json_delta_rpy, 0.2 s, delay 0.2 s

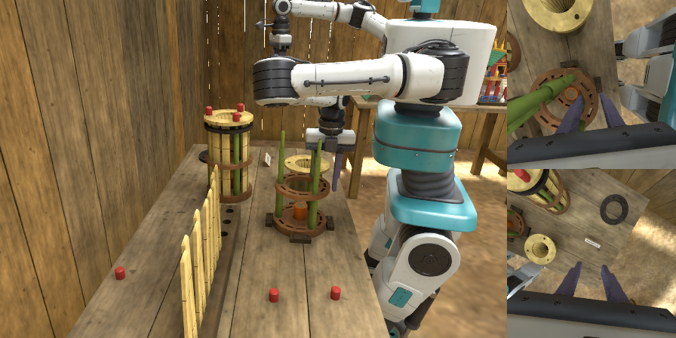R 497 -383 348, 0 0 -100, 51 -86 0, 48. L 250 58 136, 0 -1 -100, -98 -19 0, 43. Base. Camera 191 1016 608, 25 -88 -41, -96 -28 2

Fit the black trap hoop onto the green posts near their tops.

{"left": {"position": {"x": -0.1, "y": -0.2, "z": 16.0}}}
